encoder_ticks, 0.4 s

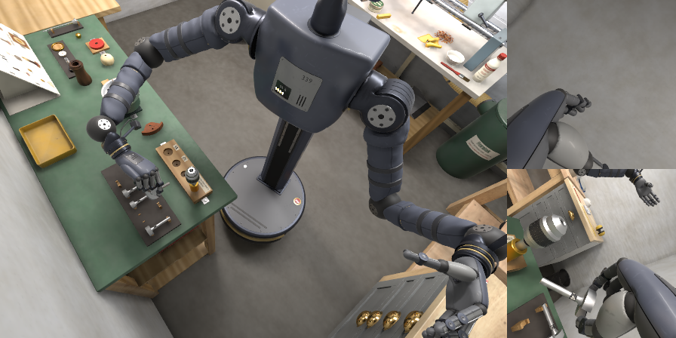R joints 32 53 -39 91 -64 63 79, 515 -204 161, 34 39 -85, -24 91 33, 24, tips 15 20 124, 15 74 125, 7 44 63, -10 42 56, -22 42 51. L joints 10 31 53 120 90 -68 51, 443 418 512, 53 -84 4, -82 -53 -23, 96, tips 15 12 123, 21 -106 124, 4 -106 125, -13 -107 122, -28 -104 102. Torso joints 800. Base. Camera 657 160 962, -44 -18 -88, -56 82 12
2413,2648,1605,3081,1323,2760,2944,24,15,20,124,15,74,125,7,44,63,-10,42,56,-22,42,51,2160,2396,2647,3409,3076,1278,2625,96,15,12,123,21,-106,124,4,-106,125,-13,-107,122,-28,-104,102,800,0,0,2048

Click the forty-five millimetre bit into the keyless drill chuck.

2318,2715,1696,3223,1415,2746,2786,9,17,41,119,17,52,120,7,44,63,-10,42,56,-22,42,51,2160,2396,2647,3410,3075,1278,2625,96,15,12,123,21,-106,124,4,-106,125,-13,-107,122,-28,-104,102,800,0,0,2048
